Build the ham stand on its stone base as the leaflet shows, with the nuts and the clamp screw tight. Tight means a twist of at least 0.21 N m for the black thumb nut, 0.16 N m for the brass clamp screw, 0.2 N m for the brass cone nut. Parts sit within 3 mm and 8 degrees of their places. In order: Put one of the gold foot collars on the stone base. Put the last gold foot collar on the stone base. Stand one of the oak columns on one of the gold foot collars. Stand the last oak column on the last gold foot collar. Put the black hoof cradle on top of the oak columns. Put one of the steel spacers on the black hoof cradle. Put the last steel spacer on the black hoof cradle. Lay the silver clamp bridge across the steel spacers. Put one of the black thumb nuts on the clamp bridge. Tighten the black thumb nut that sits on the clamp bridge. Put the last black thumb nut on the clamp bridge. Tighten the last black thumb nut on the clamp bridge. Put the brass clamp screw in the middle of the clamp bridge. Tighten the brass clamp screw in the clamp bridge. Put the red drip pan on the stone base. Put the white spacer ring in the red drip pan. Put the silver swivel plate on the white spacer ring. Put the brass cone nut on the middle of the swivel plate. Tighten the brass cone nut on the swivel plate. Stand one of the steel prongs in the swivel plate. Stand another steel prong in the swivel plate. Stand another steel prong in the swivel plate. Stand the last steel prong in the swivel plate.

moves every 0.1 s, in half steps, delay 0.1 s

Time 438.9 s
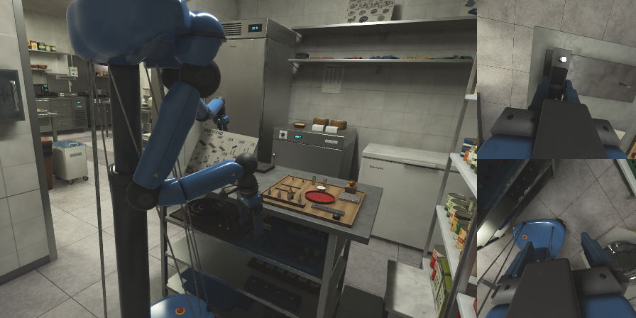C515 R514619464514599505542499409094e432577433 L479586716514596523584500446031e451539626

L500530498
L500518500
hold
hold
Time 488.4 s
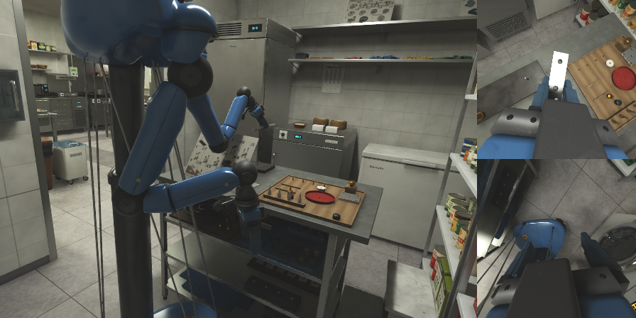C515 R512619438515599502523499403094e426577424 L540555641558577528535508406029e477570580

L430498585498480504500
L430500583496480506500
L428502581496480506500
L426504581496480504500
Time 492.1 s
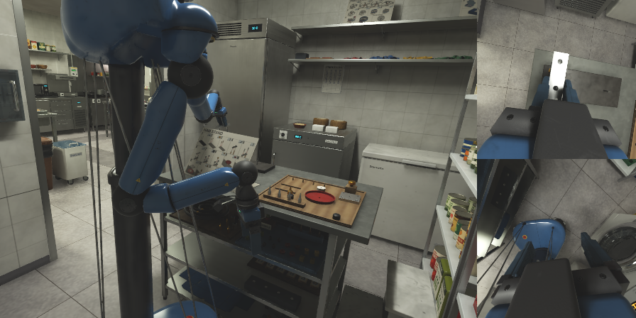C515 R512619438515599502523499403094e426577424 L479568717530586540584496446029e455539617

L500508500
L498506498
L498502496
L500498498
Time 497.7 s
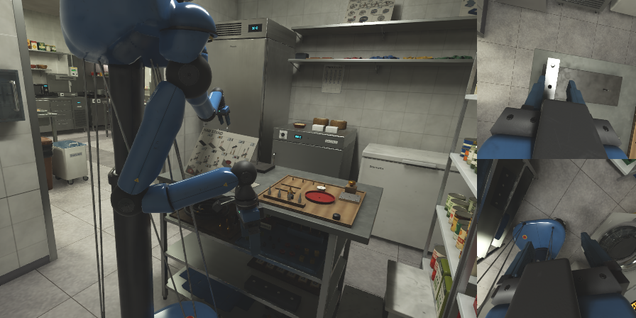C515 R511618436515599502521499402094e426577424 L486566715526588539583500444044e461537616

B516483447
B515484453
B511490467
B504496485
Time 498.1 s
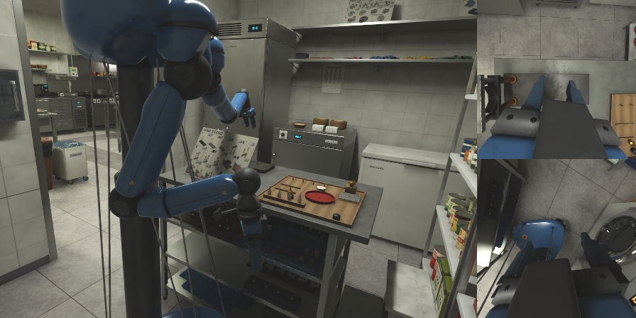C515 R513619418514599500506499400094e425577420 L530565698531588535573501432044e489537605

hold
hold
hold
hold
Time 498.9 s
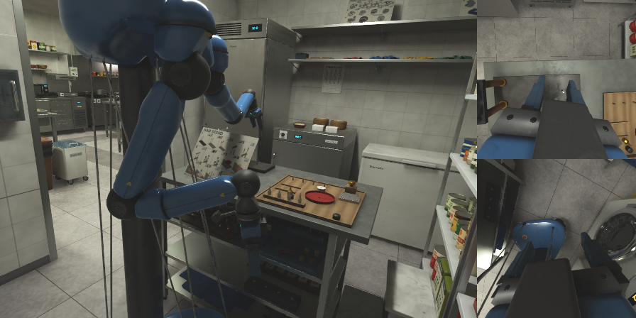C515 R512619416515599500503499400094e425577420 L536565695532588534572501430044e493537603

hold
hold
hold
hold
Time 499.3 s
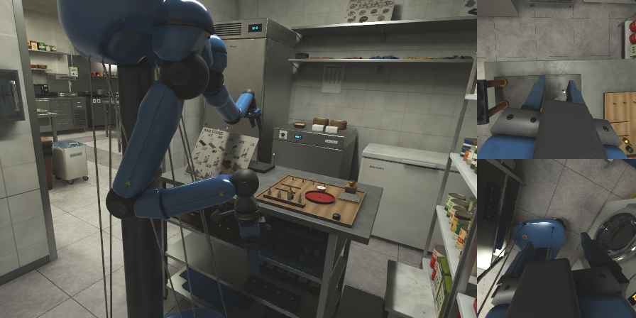C515 R511618416515599499503499400094e425577420 L535565696533588534572500430044e493537603

hold
hold
L500500500
hold
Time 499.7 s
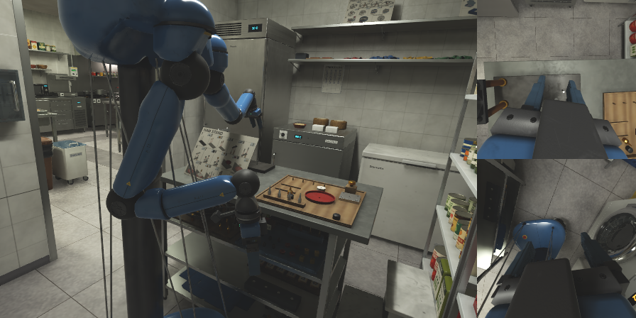C515 R511619416515599499503499400094e425577420 L535565695532588534572501430044e493537603

hold
hold
L526500484498500500500
L555502469494500500500
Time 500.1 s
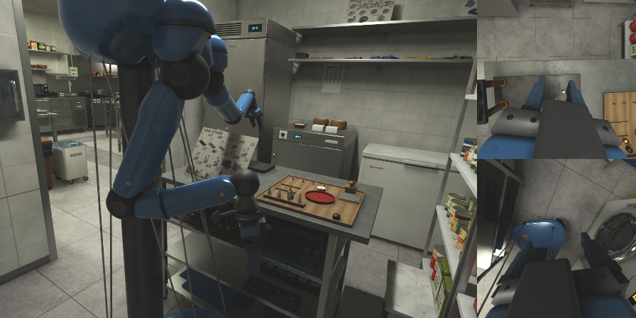C515 R511619416515599499503499400094e425577420 L535565696532588534572501430044e493537603

L577504453492500498500
L587504444490500498500
L591504438488502500500
L589504436488502500500
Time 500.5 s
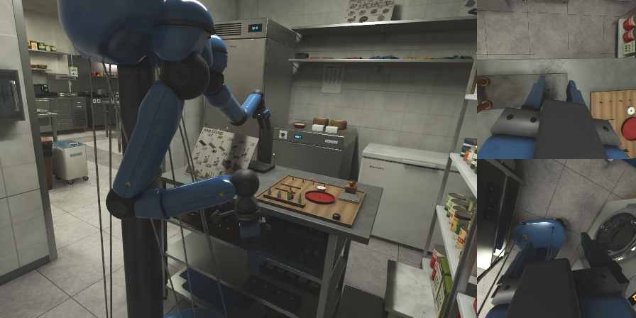C515 R511619416515599499503499400094e425577420 L551566686533590529572496430044e501538599

L587506432490500500500
L583506430490500500500
L581506426490500502500
L577508423490500502500
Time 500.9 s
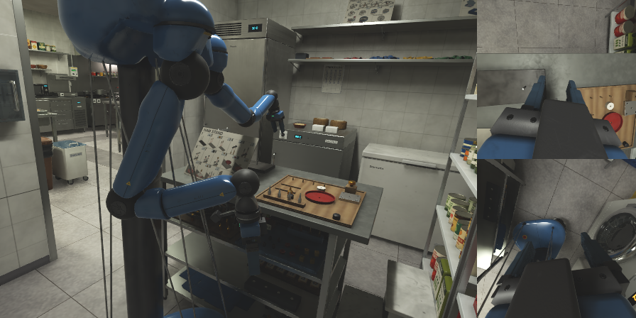C515 R511619416515599499503499400094e425577420 L570567671533592521571490431044e511538594

L575508421490500502500
L572508419490500502500
L568510417490500502500
L566512413492498504500
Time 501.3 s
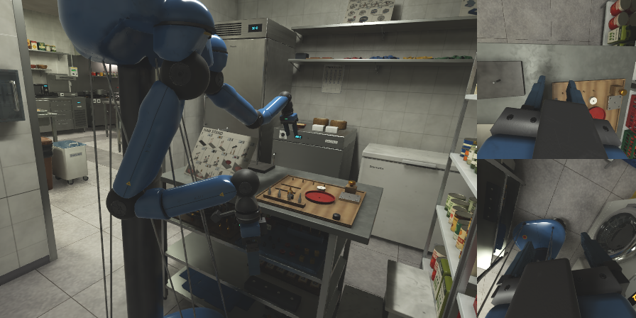C515 R511619416515599499503499400094e425577420 L587569654531594515572487432044e520539587

L562512411492498504500
L560514409492500504500
L556518407492500504500
L552520405492498504500
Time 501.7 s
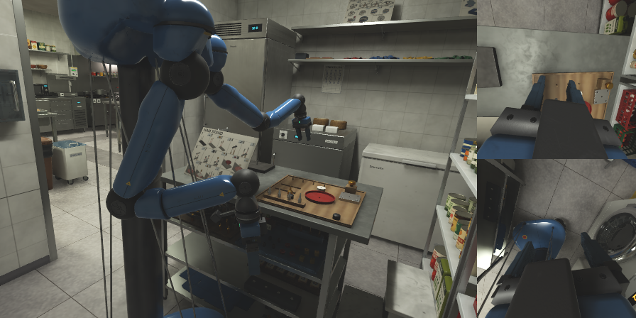C515 R511619416515599499503499400094e425577420 L601572634528595509573485433044e527541578

L546520405492498504500
L542520403492498506500
L538522401494498506500
L536524401494498506500
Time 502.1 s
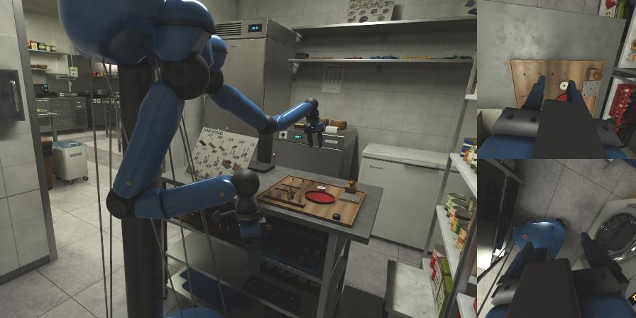C515 R511619416515599499503499400094e425577420 L611577613525597504575484435044e533543568

L532526399494500506500
L526528398494500506500
L520530398496498506500
L516530398496496506500
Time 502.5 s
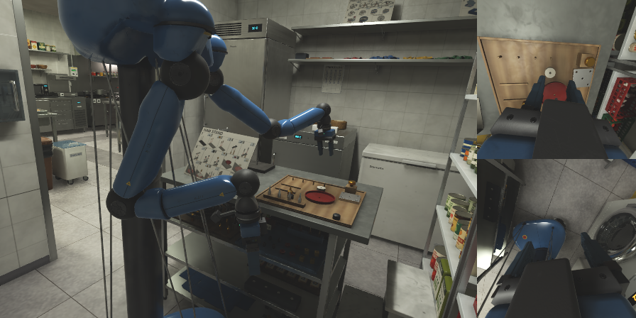C515 R511619416515599499503499400094e425577420 L618583590520598500576485437044e537547558

L512532396496498506500
L508534396496498508500
L504534398498498508500
L500536398498498506500
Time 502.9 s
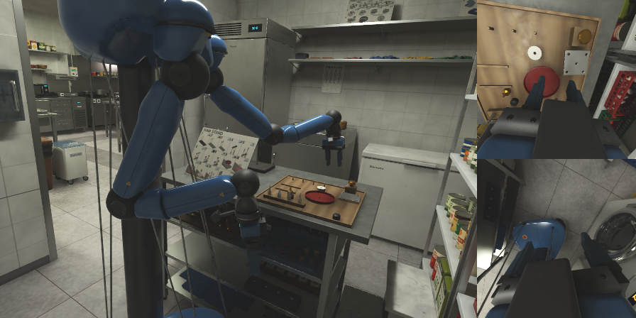C515 R511619416515599499503499400094e425577420 L621590568515599498578487439044e538551546

L494536400498498506500
L488538400498498508500
L484538400500498508500
L480540402500498506500
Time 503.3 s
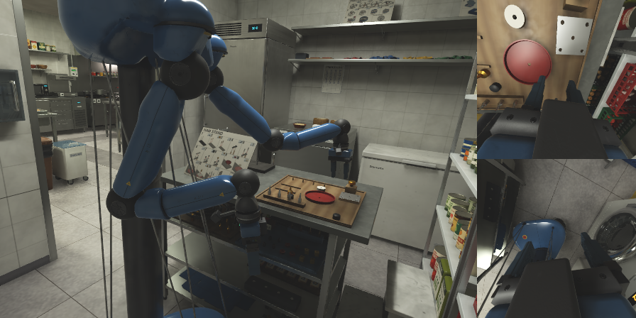C515 R511619416515599499503499400094e425577420 L620598545509600498580491440044e537555536

L476540404500498506500
L472540405500496508500
L468540407502496506500
L466542415502498506500
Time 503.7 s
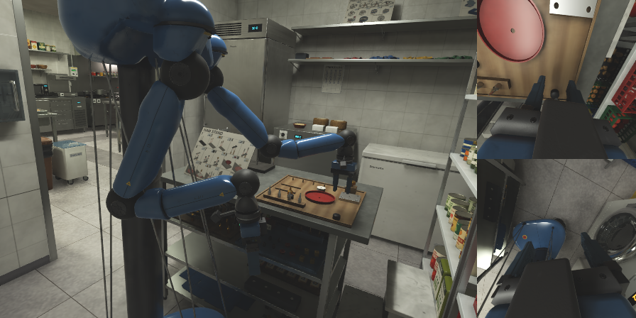C515 R511619416515599499503499400094e425577420 L615607524504600498581496442044e533559525

L469538431
L475538448500500504500
L485532470
L494526488
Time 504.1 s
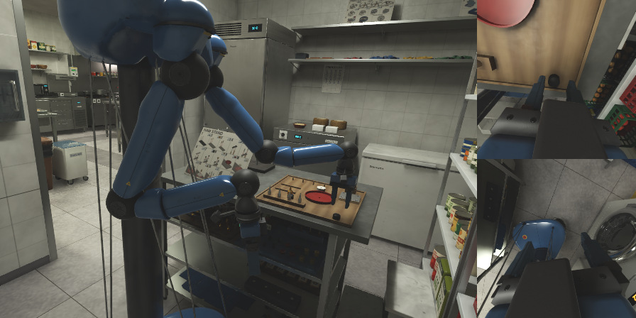C515 R511619416515599499503499400094e425577420 L608616508501600500582499443044e529563518

L498514498500500500500
hold
hold
hold
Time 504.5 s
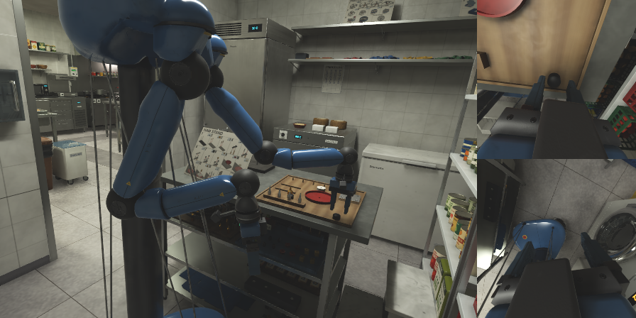C515 R511619416515599499503499400094e425577420 L607620507500600500582500443044e528564518

L500500500
hold
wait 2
L492512496
L486526492
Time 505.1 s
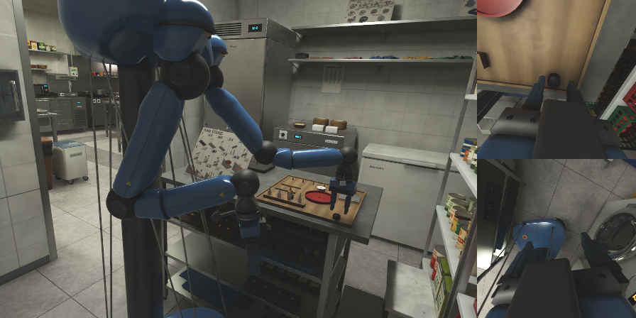C515 R511619416515599499503499400094e425577420 L607620506500600500582500443044e528564518

L490534494
L496532498
L498518500
hold
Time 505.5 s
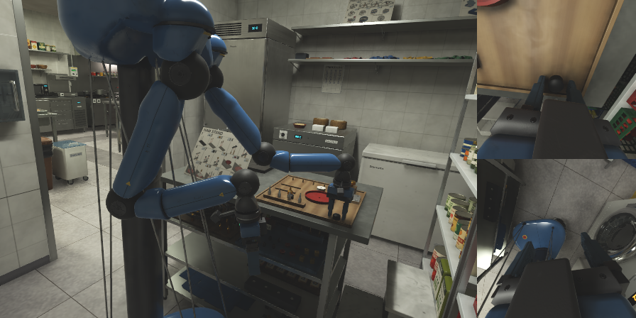C515 R511619416515599499503499400094e425577420 L605627505500600500582500443044e526565517

L500500500
hold
L500500500500498502460
L500498500500498502460
L500498500500500500460
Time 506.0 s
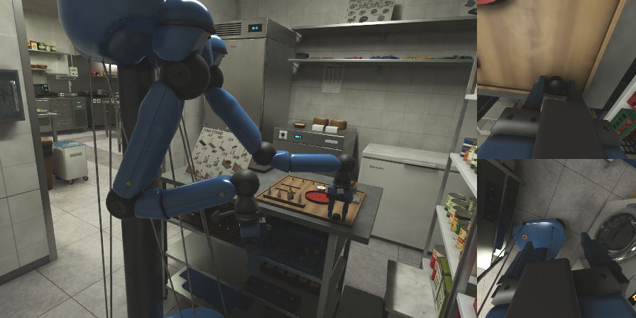C515 R511619416515599499503499400094e425577420 L605627505499600500583500444044e527565517

hold
L500500500500500500470
hold
hold
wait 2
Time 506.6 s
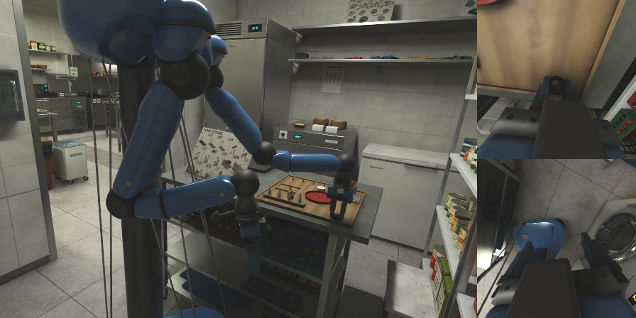C515 R511619416515599499503499400094e425577420 L605627505499600500582500443028e527565517

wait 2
L500474506500498500500
L502448518500494500500
L507440544500486498500
L511440570500476498500
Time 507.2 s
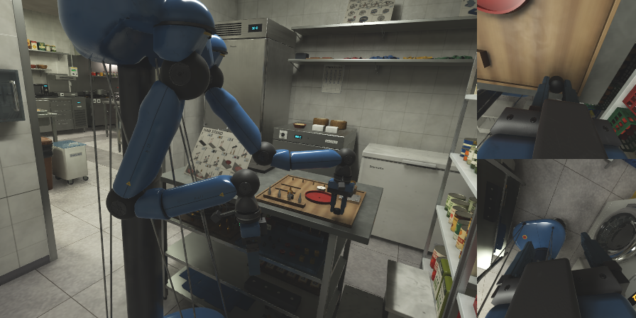C515 R511619416515599499503499400094e425577420 L606620508500600500584500446028e526565518

L512440582500472498500
L514440584500472498500
L516442584500472498500
L518440584500472496500
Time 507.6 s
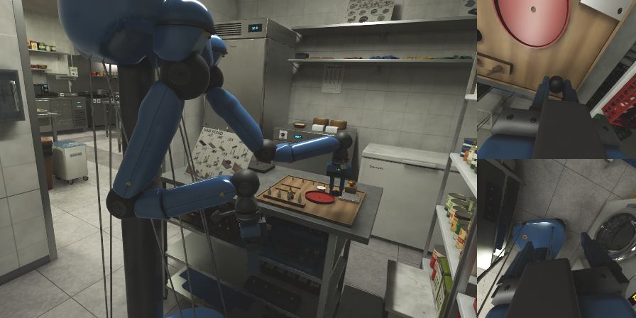C515 R511619416515599499503499400094e425577420 L609607526502600500594498465028e529564525

L518440582500474496500
L518438582500474496500
L518440584502472496500
L518442584502472494500
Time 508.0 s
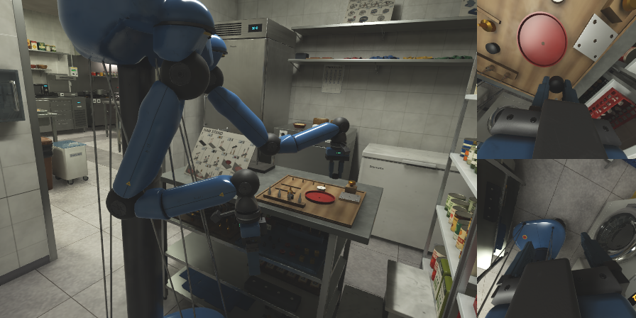C515 R511619416515599499503499400094e425577420 L613593545505600500599495485028e533559533

L518442584500472496500
L516440584500472496500
L514440584500474496500
L512440582500474498500
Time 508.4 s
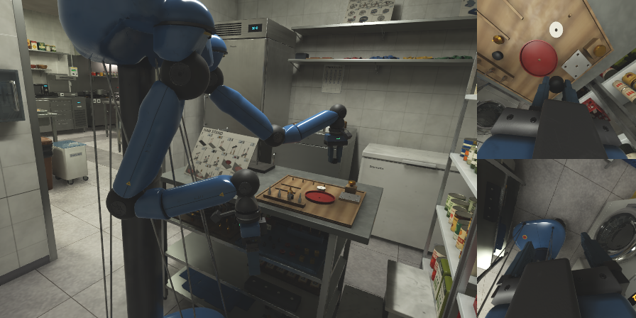C515 R511619416515599499503499400094e425577420 L617580563508600502599491507028e539551543

L510438584500472498500
L506438584500472500500
L502440582498472502500
L501442578498472504500
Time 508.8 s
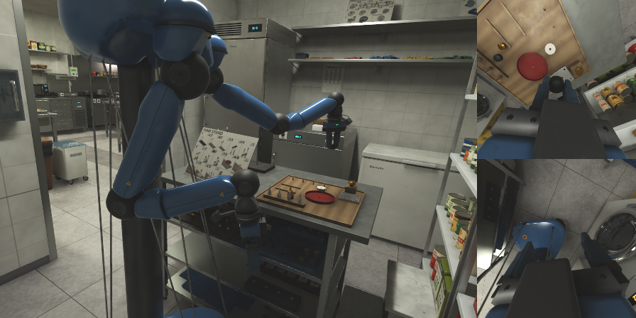C515 R511619416515599499503499400094e425577420 L619567582508600503596492528028e544539553

L499452564498478504500
L499462546498484502500
L500480524500490500500
hold
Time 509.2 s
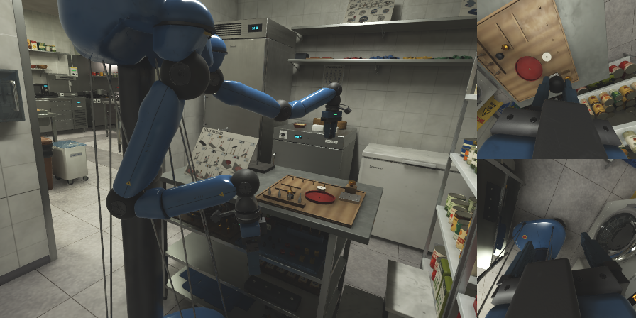C515 R511619416515599499503499400094e425577420 L619558595505600502591494542028e547525561

hold
hold
hold
hold
B497501500
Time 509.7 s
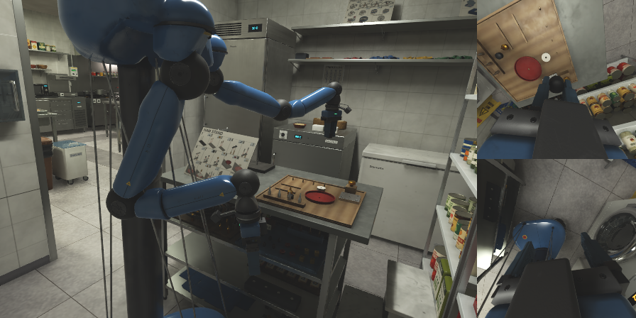C515 R511619416515599499503499400094e425577420 L619558595505600502590494543028e547524562

B492504500
B485508500
B479511500
B473513500
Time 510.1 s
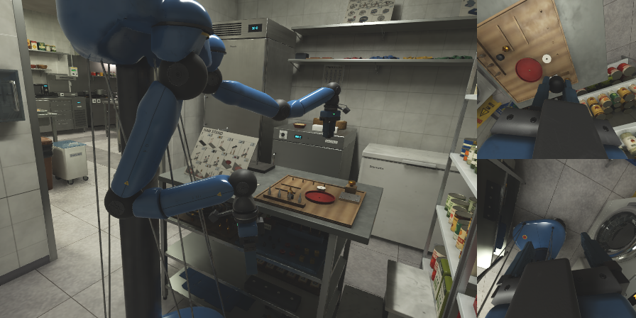C515 R509619418514599500503499400094e421577422 L617558596505600503590494543028e544524564

B468516501
B464518501
B460520500
B456522500
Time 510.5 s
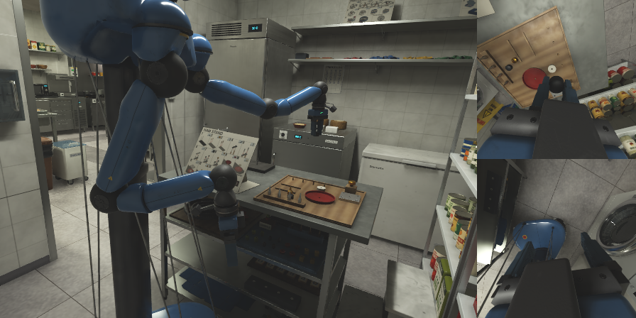C515 R495619425515599500504499400094e408577429 L602558604505600502590494543028e530524571

L498498500 B452524501
B450525501
B449526501
B448527501
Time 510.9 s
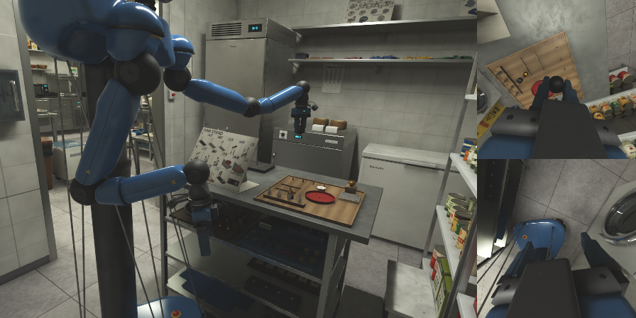C515 R475619437515599500504499400094e388577440 L582558616505600503590494543028e510524582

B447527501
B448526501
B449525501
B451525500
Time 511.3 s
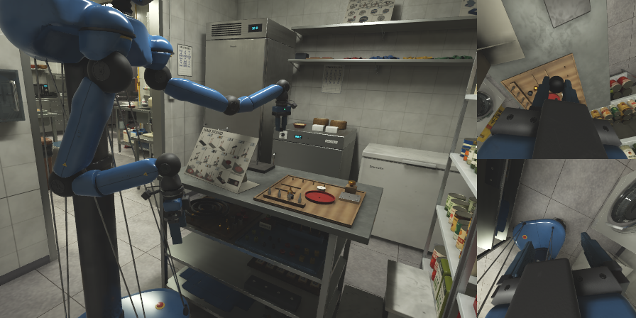C515 R452619450515599499504499400094e365577453 L558558629505600502590494543028e487524595

B453524500
B457522501
B461519501
B465517501
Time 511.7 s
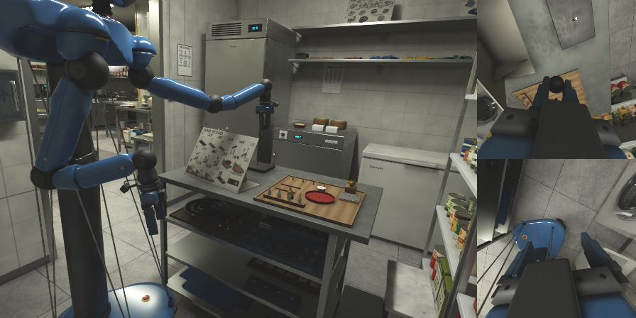C515 R431618461515599499504499400094e345577464 L537557641506600502590494543028e466524607

B470515500
B476513500
B481510500
B487506501
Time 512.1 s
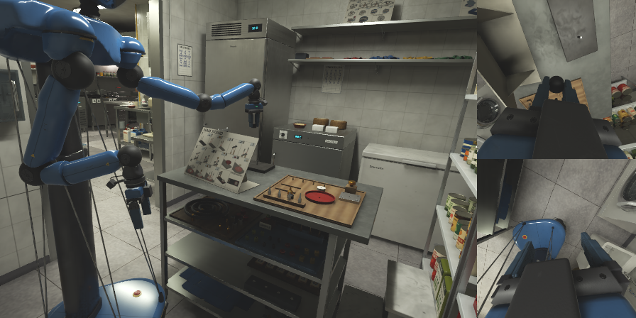C515 R418618468515599499504499400094e332577471 L524557648506600502590494543028e453524614

B493503500
B497502500
B495506500
B489512500
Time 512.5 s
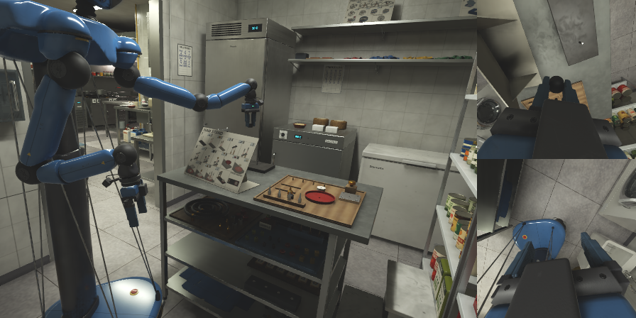C515 R414618471515599500504499400094e328577473 L520558650506600502590494544028e449524616

B482519500
B476525501
B472529501
B470531501
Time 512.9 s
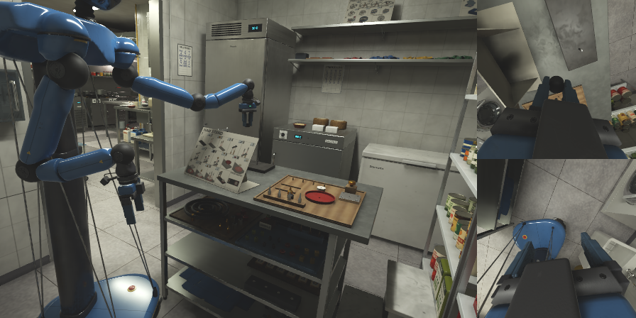C515 R408619478514599500504499400094e321577481 L514558657505600503590494544028e442524624

B469532501
B469533501
B471531500
B473528501
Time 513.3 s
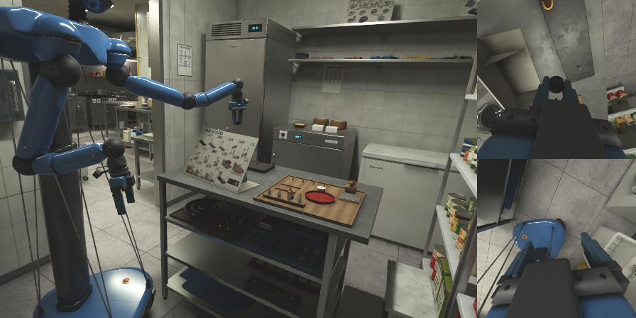C515 R395619493515599500505499400094e308577495 L500558673505600502590494544028e428524639

B476525501
B481520501
B487514500
B493507500
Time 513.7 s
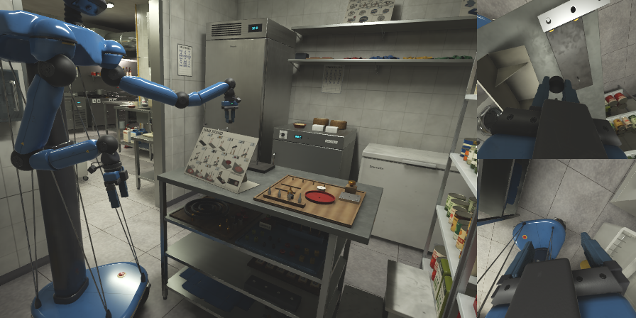C515 R384618505515599499505499400094e298577507 L489558686506600502590494544028e418524651

B498504500
B499509500
B499520500
B498530500
